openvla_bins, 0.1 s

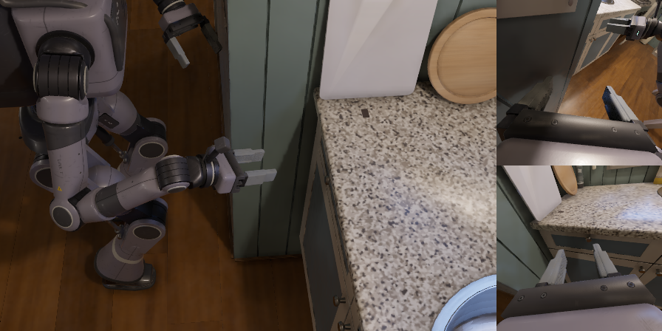R 33 -1 1240, 87 -8 49, 40 69 -60, 51. L -118 -276 1434, 51 86 0, -74 44 -51, 94. Camera 1935, 1 -60 -80

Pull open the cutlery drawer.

137 137 141 127 127 138 139 128 128 128 128 128 128 255
